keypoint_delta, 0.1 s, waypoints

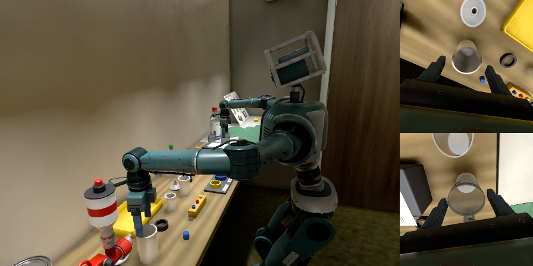R 156 503 1698, 0 100 0, 32 0 95, 81. L -195 470 666, 0 100 0, 6 0 100, 82. Base. Camera 606, -1 28 96, 100 5 0

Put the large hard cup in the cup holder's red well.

R501505499499501500497500501 L500500500 B499499500
